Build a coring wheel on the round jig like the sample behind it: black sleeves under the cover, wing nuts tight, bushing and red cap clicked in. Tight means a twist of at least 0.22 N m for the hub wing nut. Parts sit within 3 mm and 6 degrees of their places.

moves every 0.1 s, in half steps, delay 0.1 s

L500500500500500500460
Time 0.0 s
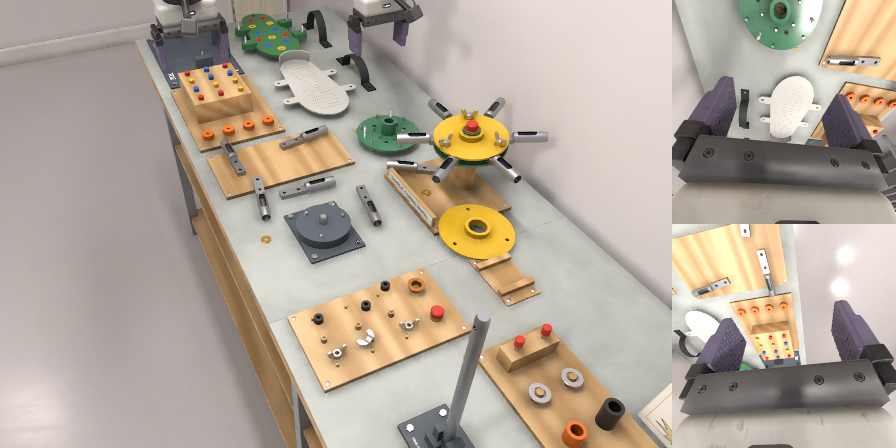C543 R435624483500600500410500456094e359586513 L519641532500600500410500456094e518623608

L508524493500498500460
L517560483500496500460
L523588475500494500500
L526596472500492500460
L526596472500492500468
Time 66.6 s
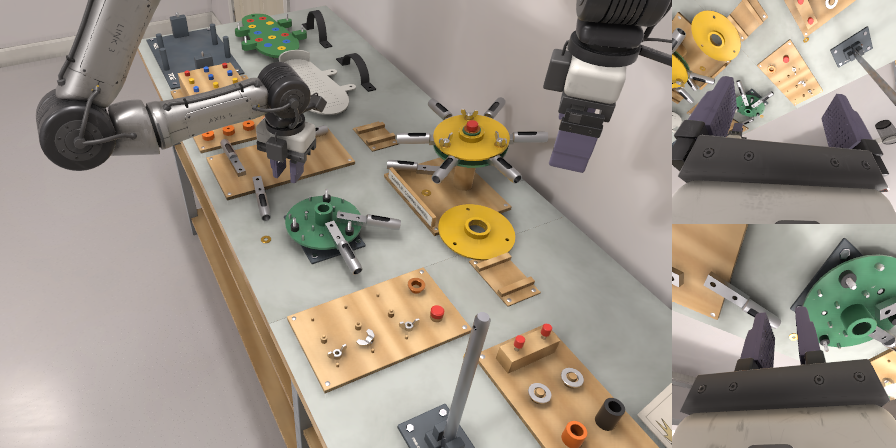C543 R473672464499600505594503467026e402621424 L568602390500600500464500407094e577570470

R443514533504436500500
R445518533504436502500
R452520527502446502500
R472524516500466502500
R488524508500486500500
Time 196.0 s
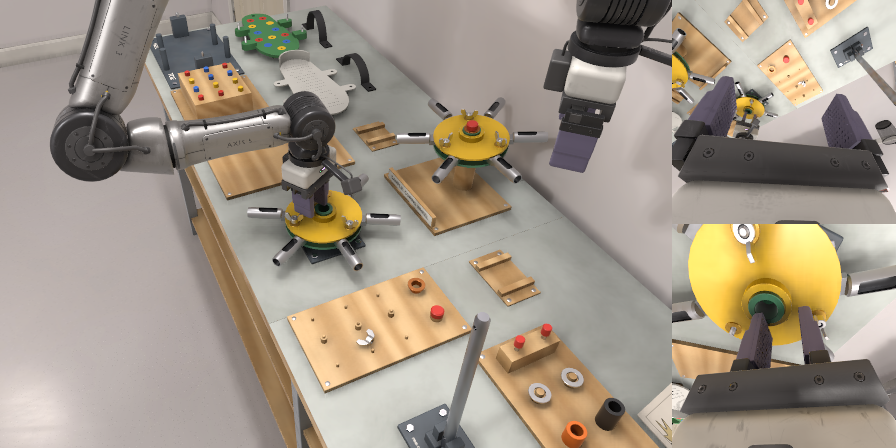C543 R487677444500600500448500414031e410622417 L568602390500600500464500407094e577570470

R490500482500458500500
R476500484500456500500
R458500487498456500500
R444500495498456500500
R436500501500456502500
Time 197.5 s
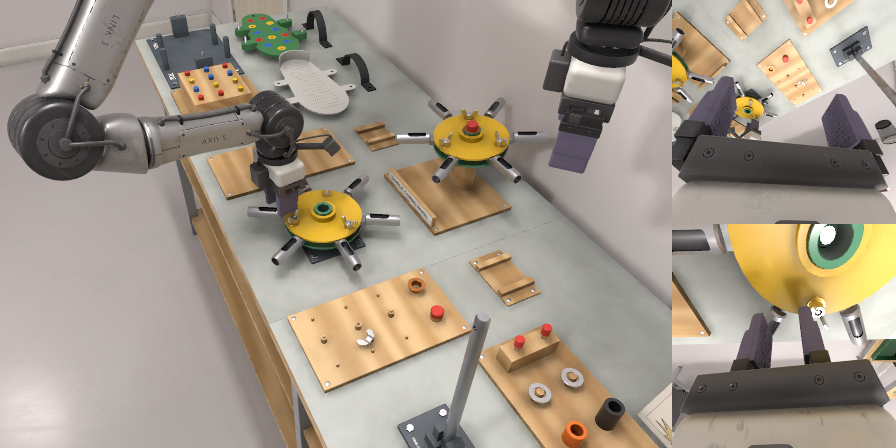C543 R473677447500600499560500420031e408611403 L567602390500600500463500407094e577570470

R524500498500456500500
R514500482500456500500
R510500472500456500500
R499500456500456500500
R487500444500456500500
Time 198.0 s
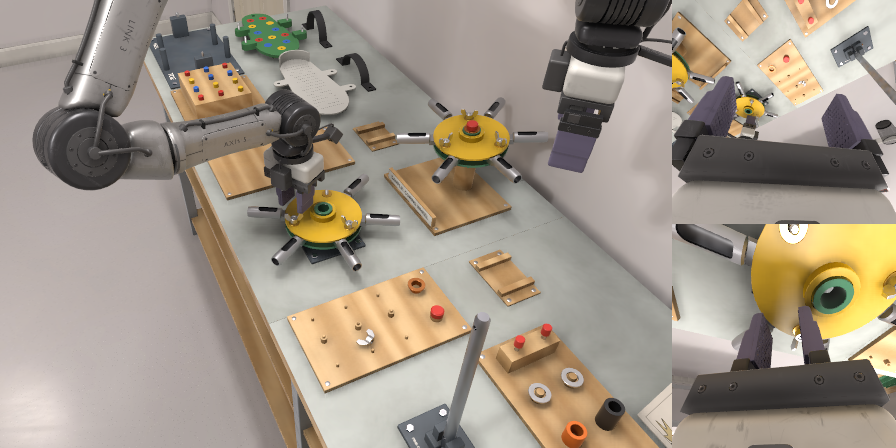C543 R479677447500600500586500449031e416611399 L568602390500600500464500407094e577570470

R479500438500458500500
R477500440500458500500
R475500456500464500500
R476502474500472500500
R472502496500484500500
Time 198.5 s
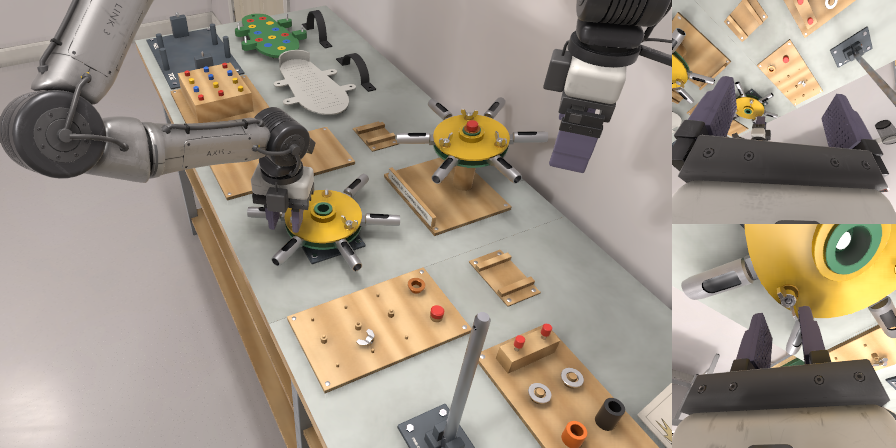C543 R475677433500600500599500485032e412600391 L568602390500600500464500407094e577570470

R470502514
R477502538e498510508
R487502554
R501502560
R511502564
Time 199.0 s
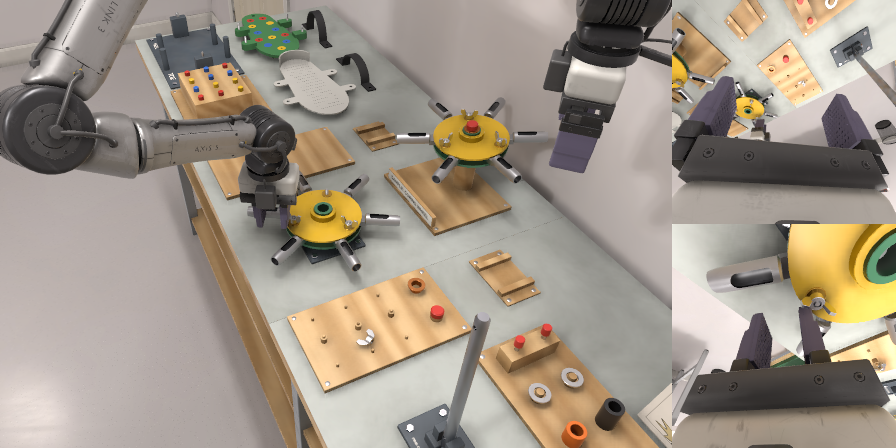C543 R469677437500600499600500492031e410599391 L568602390500600500464500407094e577570470

R523500546500500500500
R528500526
R530500502
R532500485
R525500464
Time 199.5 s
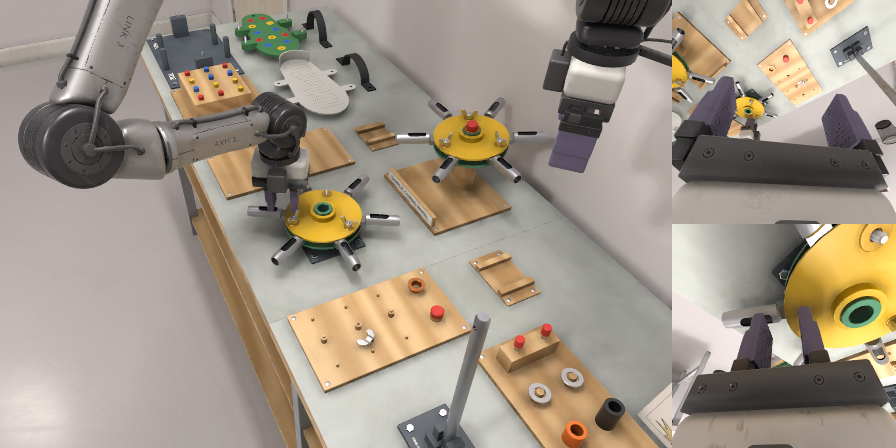C543 R474678447500600500600500492031e416608395 L567602390500600500463500407094e577570470

R515500446
R499500438
R487498438
R477498456
R472500474
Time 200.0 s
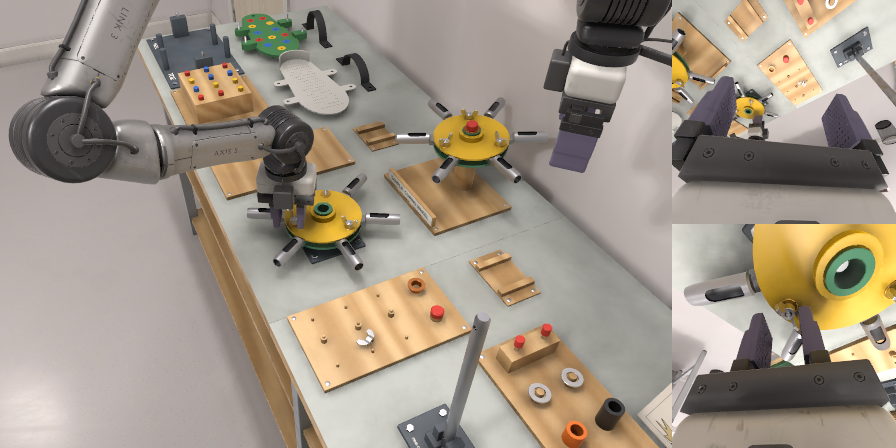C543 R476678435500600500600500492032e415601391 L568602390500600500464500407094e577570470

R470502496
R468500515
R475500538
R485500554
R501502562
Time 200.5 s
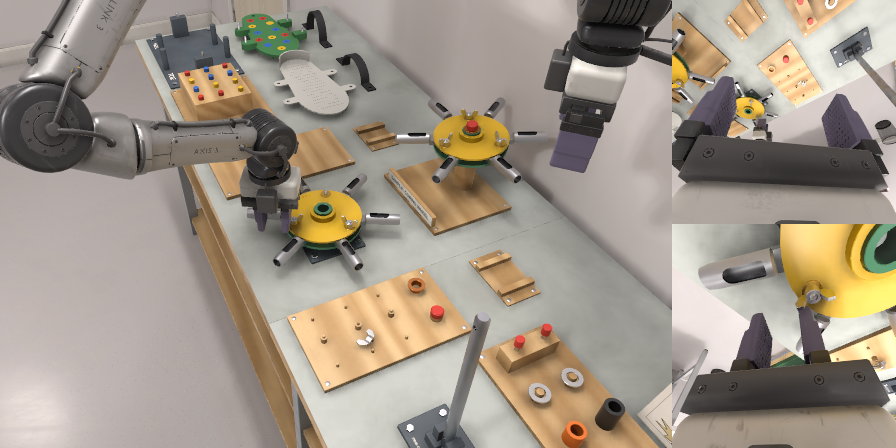C543 R470677435500600500600500492032e410598391 L568602390500600500464500407094e577570470

R511502564
R523500548
R528498526
R530500502
R530500486
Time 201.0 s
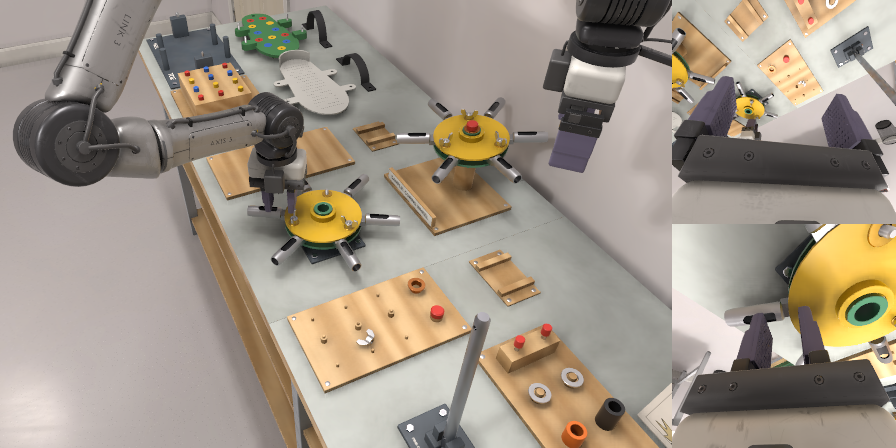C543 R473678447500600500600500492031e414607396 L567602390500600500464500407094e577570470

R517500464
R503500452
R505500458
R516502474
R518502496
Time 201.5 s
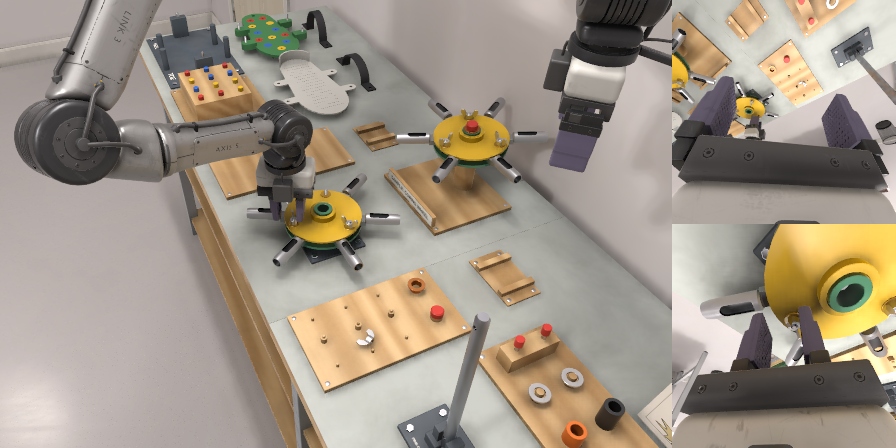C543 R476678440500600500600500492031e415604393 L568602390500600500464500407094e577570470

hold
hold
R498500496
hold
hold
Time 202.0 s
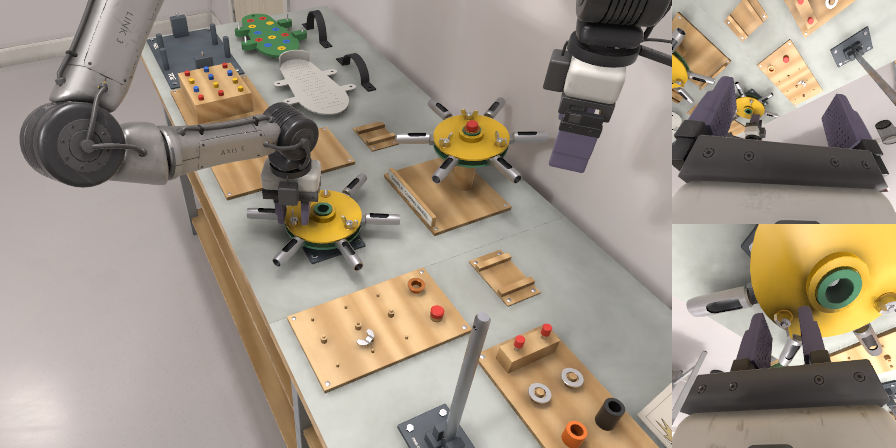C543 R478678439500600500600500492031e417605393 L568602390500600500464500407094e577570470

R500500500500500500478
hold
hold
hold
hold
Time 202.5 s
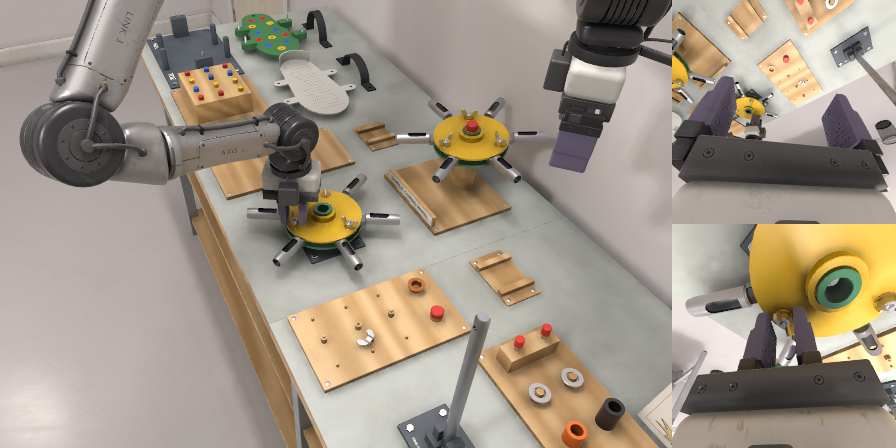C543 R479678439500600500600500492017e417605393 L568602390500600500464500407094e577570470

hold
hold
hold
R500500500500544500500
R500500500500588500500
R500500500500610500500
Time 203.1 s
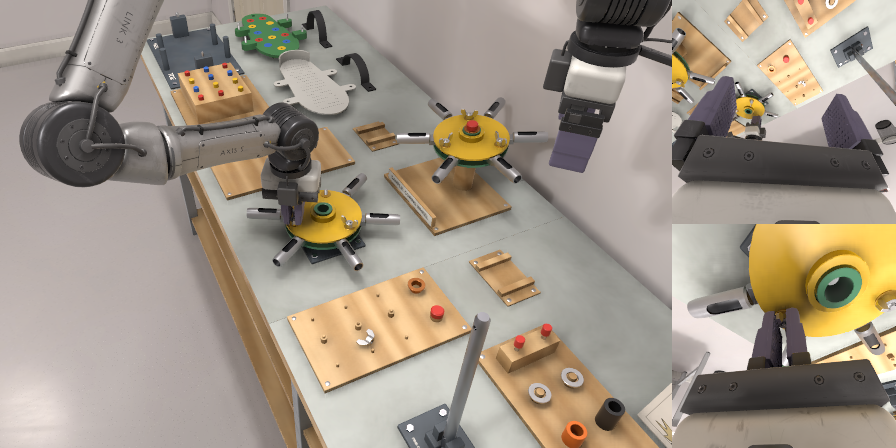C543 R478678439500600500598500481009e416606393 L568602390500600500464500407094e577570470

R500500500500610498500
R500500500500610498500e476514530
R500500500500606500500
R498500500500590500500
R498500502500574500500
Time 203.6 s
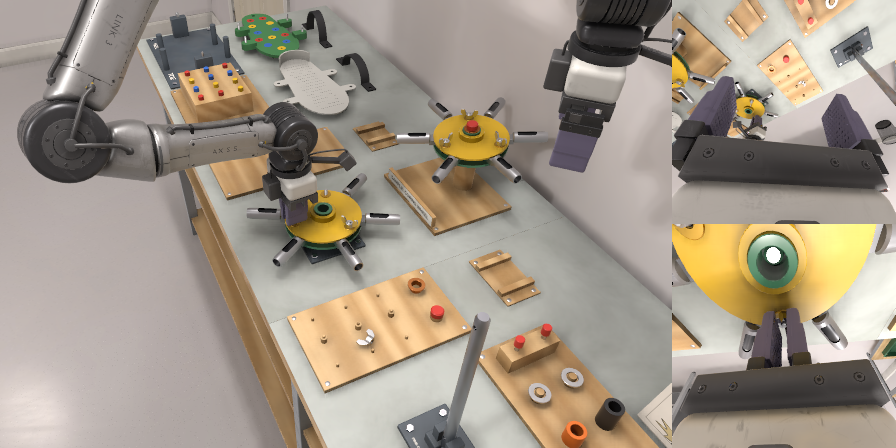C543 R479678439500600500540500408010e409610402 L568602390500600500464500407094e577570470

R498500502500564500500
R498500502500560500500
R500500502500560500500
R500500500502562500500
R500500500500562500500
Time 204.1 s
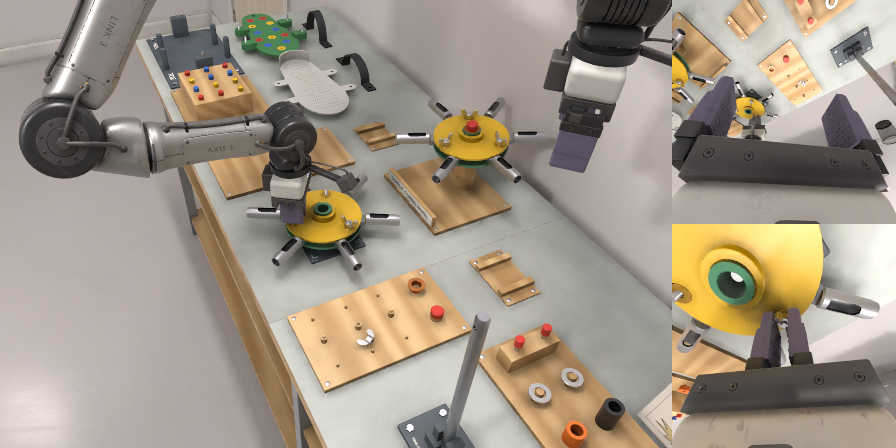C543 R479678439500600499482499402012e405613409 L568602390500600500464500407094e577570470

R500500500500558498500
R500500500500538498500
hold
hold
R500500498500502500510
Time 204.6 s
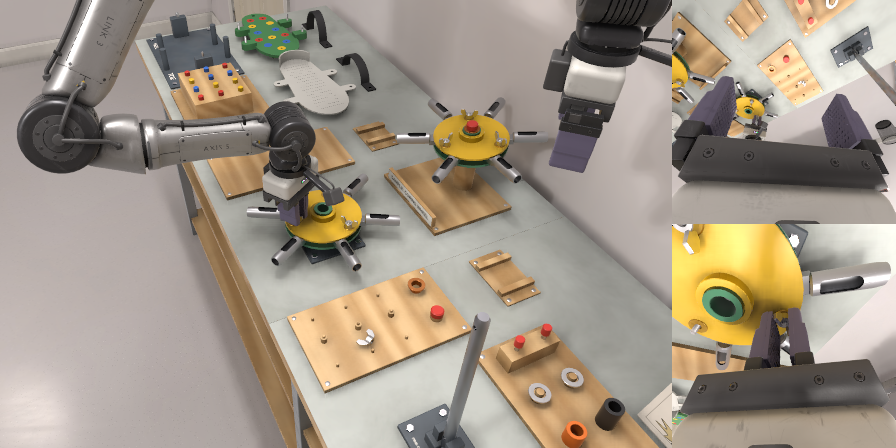C543 R478678439500600500447500415013e403615414 L568602390500600500464500407094e577570470

R500500498500502500507
hold
hold
R500500500
hold
R500498500500500502500
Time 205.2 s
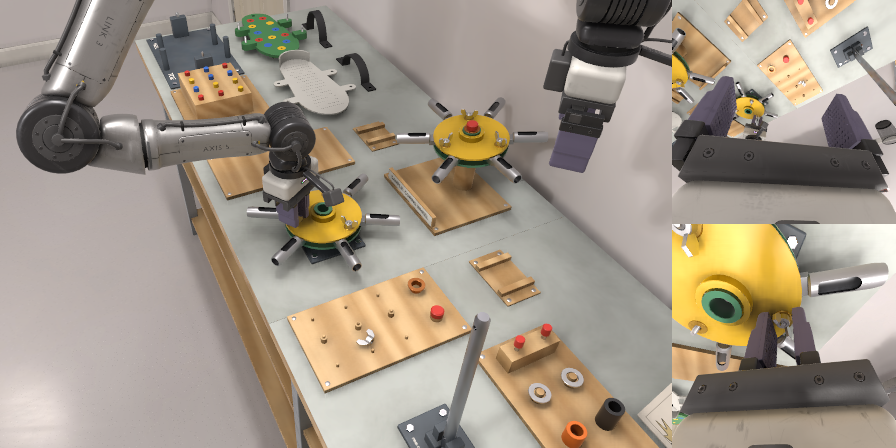C543 R478678439500600500446500416020e403615414 L568602390500600500464500407094e577570470

R502486492500488504500
R506476484502472508521
R510480474504456514500
R513492466504442520500
R515500460502436522500
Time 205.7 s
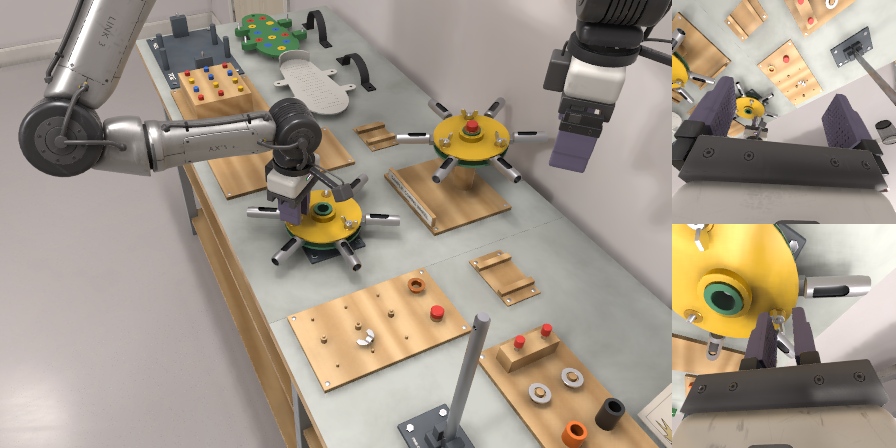C543 R479675436495600501462499407020e406614409 L568602390500600500464500407094e577570470

R515500460500434522500
R513500458498434520500
R513500458494436518500
R515500456488436518500
R517498456482436516500
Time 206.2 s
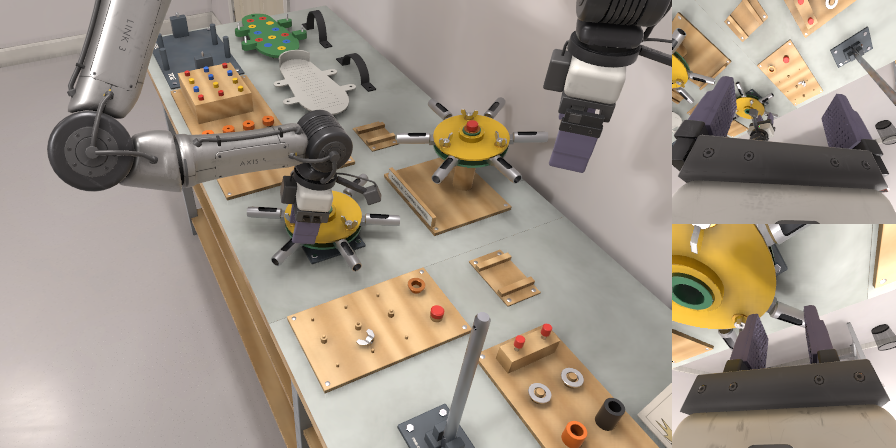C543 R483675426478597492520496402041e419613400 L568602390500600500464500407094e577570470

R519500454480436514500
R517500456480436514500
R519500456480434514500
R519498456480434514500
R521498456480436514500e526476472
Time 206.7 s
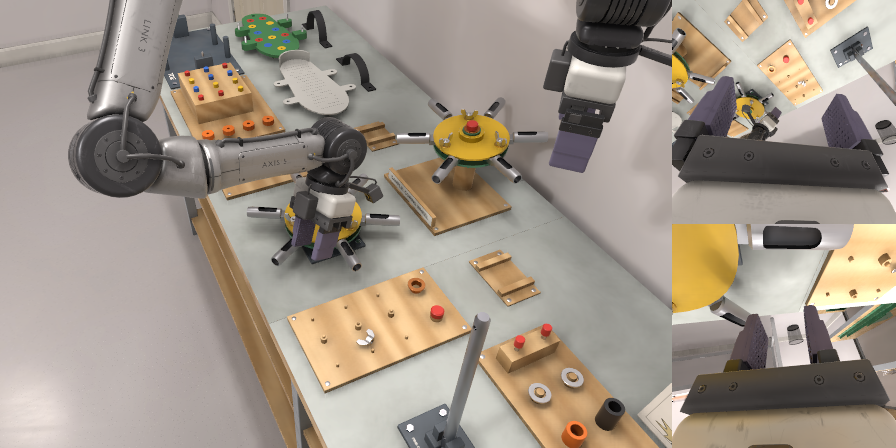C543 R488675414479590462572488432041e428611394 L568602390500600500464500407094e577570470

R521498456482436514500
R523500456482436514500
R521500458480436514500
R523500460480436512500
R523500460480434510500
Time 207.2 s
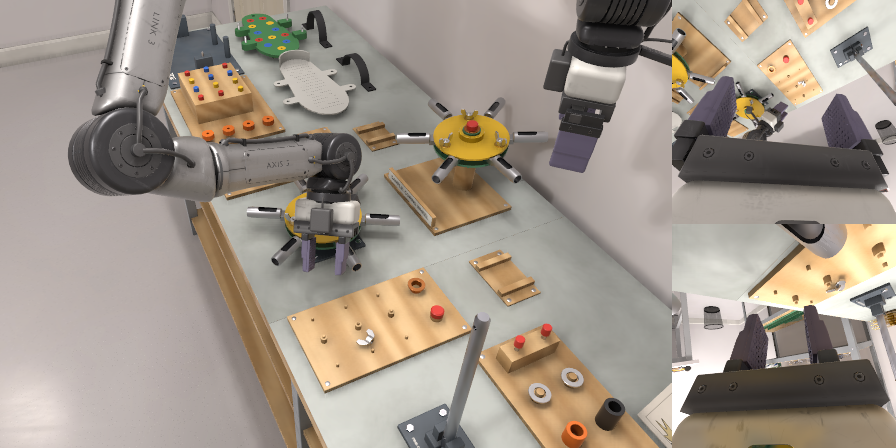C543 R493674402497580440599492485041e433605387 L568602390500600500464500407094e577570470

R523502458480434504500
R525504462480436500500
R525506464480436496500
R527506466482434492500
R525508466482434488500e480466482
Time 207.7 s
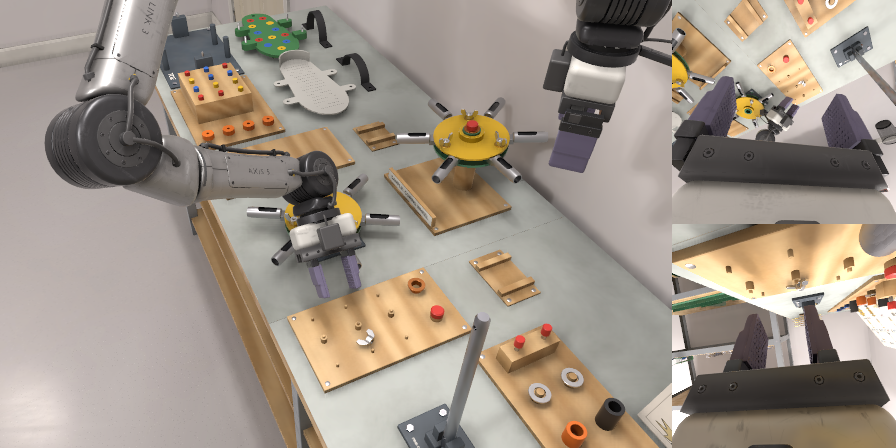C543 R500675392532568434590498543041e431598382 L568602390500600500464500407094e577570470

R522510470484438488500
R516516482490458492500
R508522492496478496500
R504516500
hold
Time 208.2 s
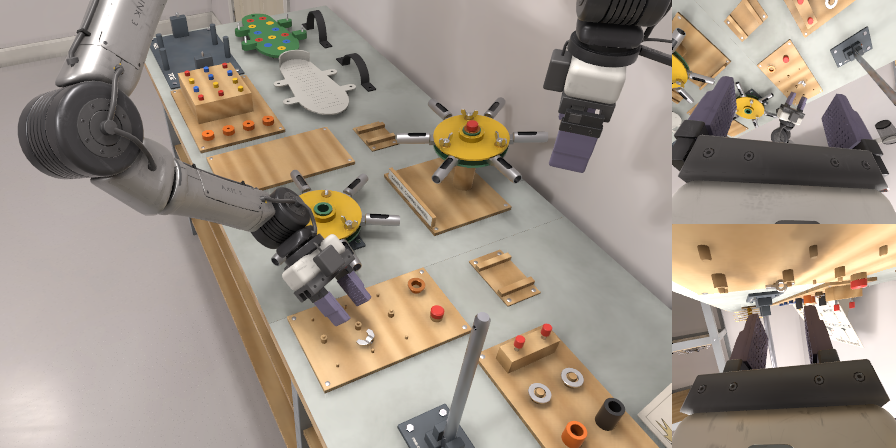C543 R505679386564557448563500578041e428593380 L568602390500600500464500407094e577570470

R500500498
hold
R500500498502500504500
R504498496514502520500
R506496492531504538500
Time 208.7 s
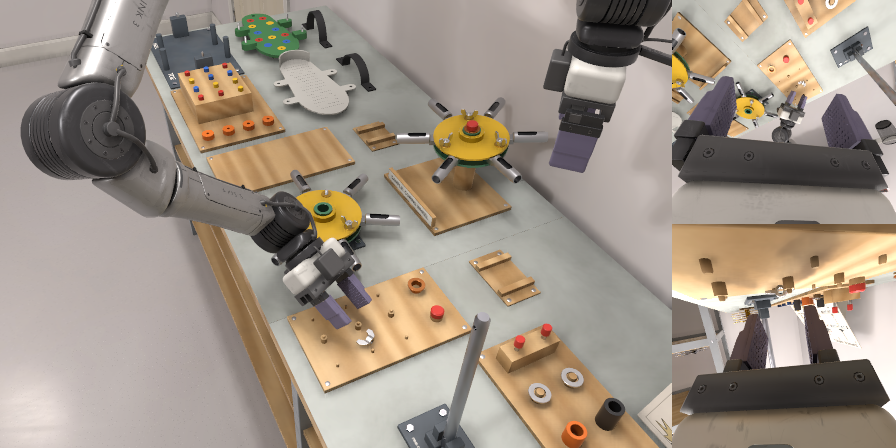C543 R505680386563558449563500578041e428593380 L568602390500600500464500407094e577570470

R510494490539504547500e539440461
R510494492541502549500
R510492496541502547500
R506492496539502545500
R504492494539502545500
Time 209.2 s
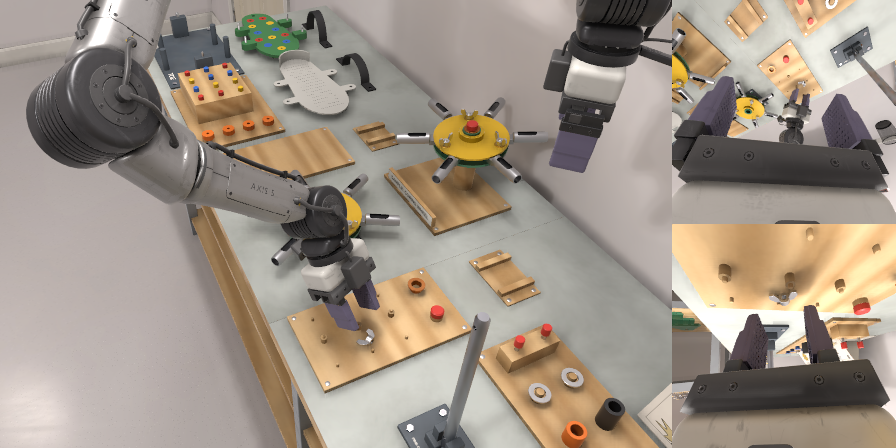C543 R507679384537587469564500576041e439580372 L568602390500600500464500407094e577570470

R504492492537504545500e566462487
R506494494531504540500e544490497
R504508500520502524500
R500518504510500512500e510518506
R498512502504500504500
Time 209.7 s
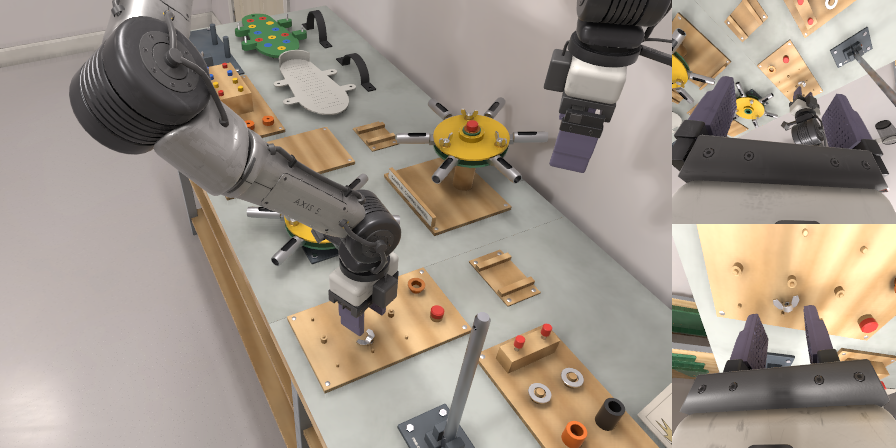C543 R508677382501600498566500575041e452573369 L568602390500600500464500407094e577570470

hold
hold
hold
R498500502484498482500
R496498504469498464500
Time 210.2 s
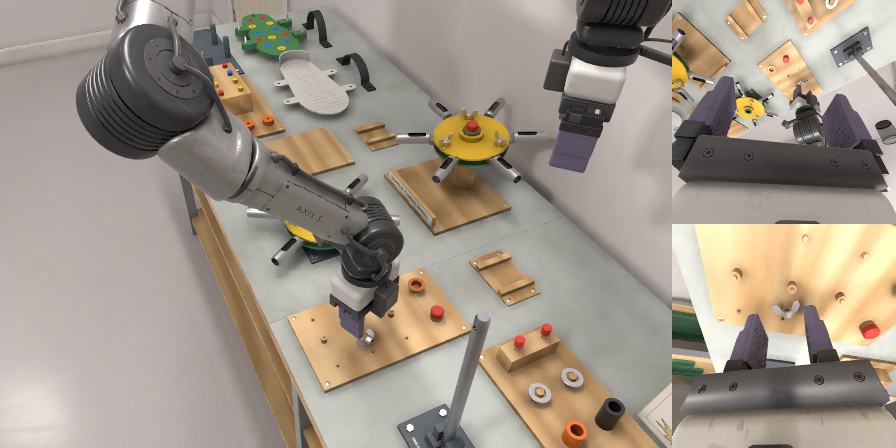C543 R508679383500600500566500575041e452575370 L568602390500600500464500407094e577570470

R492496508463498455500e416536515
R496492508461498453500e400556530
R496490506459498451500e397566542
R494490504457498449500e403570554
R492494504461498455500e421564553
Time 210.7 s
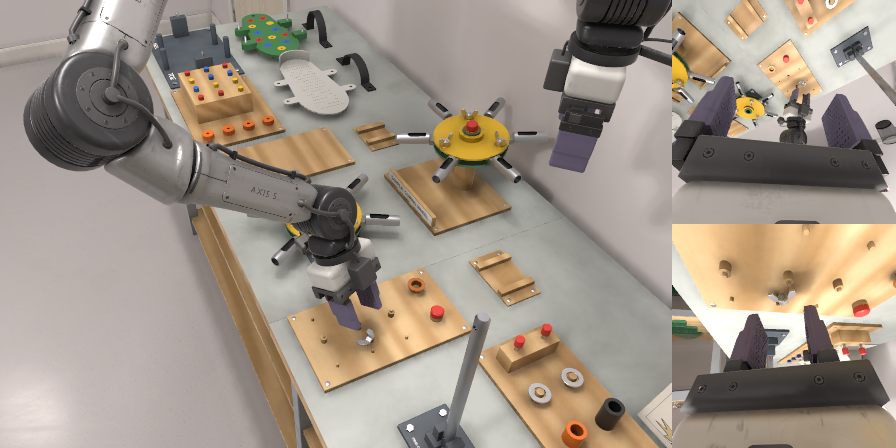C543 R507677384535589470565500576041e432585375 L568602390500600500464500407094e577570470

R494506504474498470500e457546539
R500516500488500484500
R502512498496500494500
hold
hold
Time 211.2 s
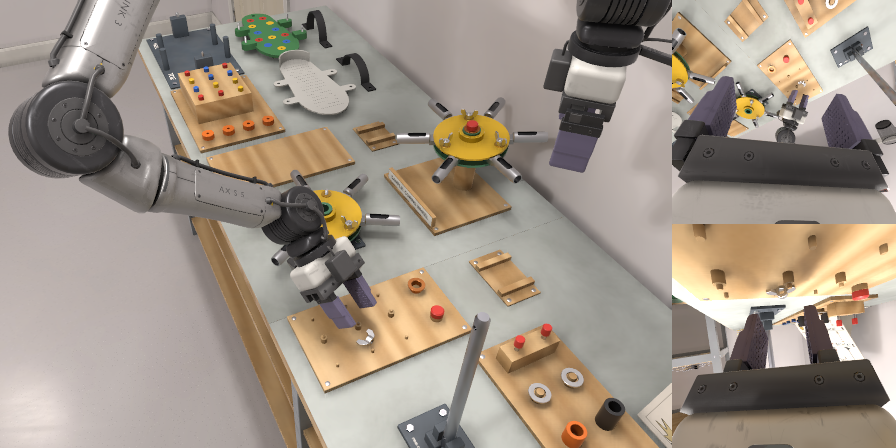C543 R506679384554571455564500577041e422595383 L568602390500600500464500407094e577570470

R508498494514500520500
R514494486531502538500
R522490482539502547500
R518492486541502547500
R514492490541502549500
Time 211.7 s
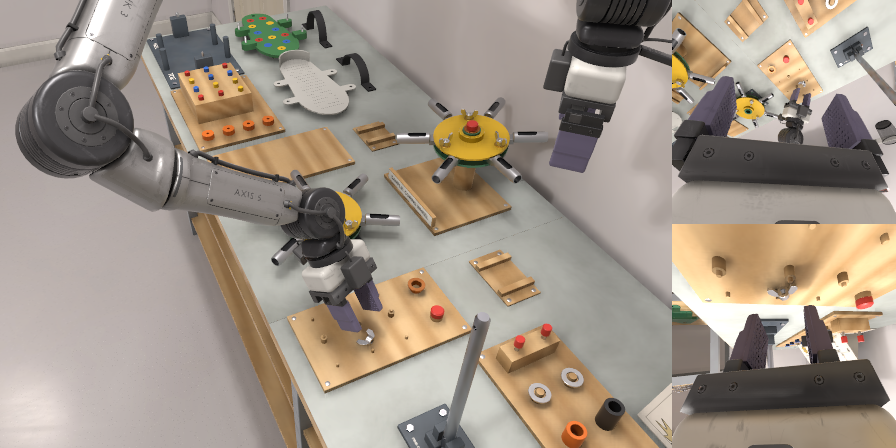C543 R508678382537587468565501576041e429589378 L568602390500600500464500407094e577570470

R514490488541502549500
R512498490533500537500
R508510496520500522500
R500518502
R500510502
